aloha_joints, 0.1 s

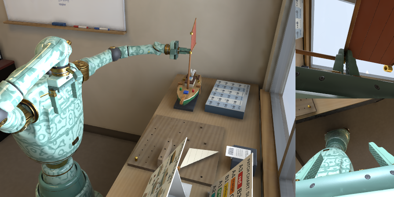R joints 148 47 -86 112 -97 143 -160, 302 -200 1278, 0 0 -100, 0 -100 0, 110. L joints 92 84 -80 59 -13 29 -3, 589 700 1197, 100 1 1, -1 0 100, 7. Torso joints 305. Base. Camera 884 -927 1800, -29 82 -50, 94 33 -1
[1.611, 1.466, -1.405, 1.025, -0.229, 0.501, -0.050, 0.06, 2.589, 0.816, -1.508, 1.963, -1.695, 2.504, -2.796, 1.00, 0.305, 0.000, 0.000, 0.000]

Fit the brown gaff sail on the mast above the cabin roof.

[1.593, 1.465, -1.406, 1.023, -0.214, 0.504, -0.073, 0.00, 2.589, 0.813, -1.508, 1.960, -1.695, 2.505, -2.797, 1.00, 0.305, 0.000, 0.000, 0.000]
